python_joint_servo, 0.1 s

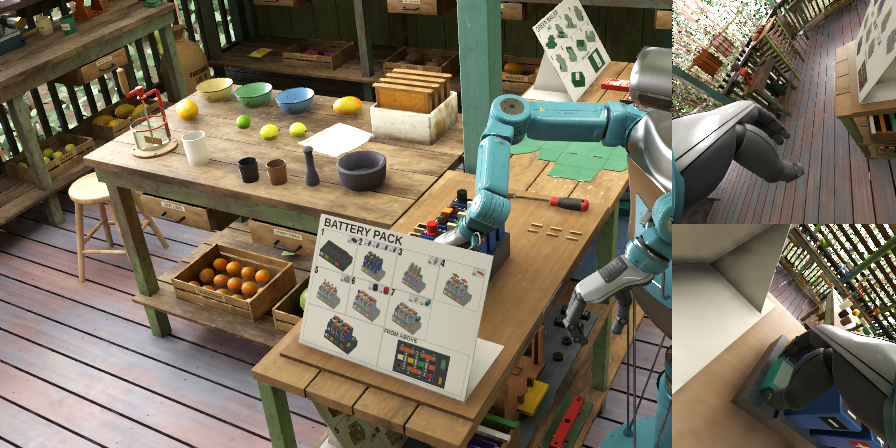R joints 109 16 -112 90 68 -87 117, 567 -115 953, -2 -1 -100, 76 -65 -1, 50, tips 14 13 124, 21 78 125, 4 79 125. L joints 6 106 29 105 99 -76 24, 449 431 1195, 0 0 -100, -100 -1 0, 43, tips 15 -18 125, 21 -76 126, 5 -76 126. Torso joints 287. Base. Camera 882 1382 2036, -4 -86 -51, -98 12 -12
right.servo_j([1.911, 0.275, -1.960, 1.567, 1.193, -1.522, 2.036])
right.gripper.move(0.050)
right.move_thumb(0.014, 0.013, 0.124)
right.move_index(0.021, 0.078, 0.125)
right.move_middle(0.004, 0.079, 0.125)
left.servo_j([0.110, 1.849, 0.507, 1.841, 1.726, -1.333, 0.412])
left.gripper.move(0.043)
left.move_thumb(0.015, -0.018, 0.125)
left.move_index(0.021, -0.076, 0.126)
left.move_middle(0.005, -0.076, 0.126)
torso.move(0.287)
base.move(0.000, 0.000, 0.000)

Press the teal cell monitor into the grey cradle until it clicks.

right.servo_j([1.917, 0.278, -1.953, 1.571, 1.199, -1.528, 2.031])
right.gripper.move(0.035)
right.move_thumb(0.017, 0.042, 0.119)
right.move_index(0.021, 0.060, 0.122)
right.move_middle(0.004, 0.069, 0.123)
left.servo_j([0.114, 1.846, 0.507, 1.842, 1.725, -1.336, 0.412])
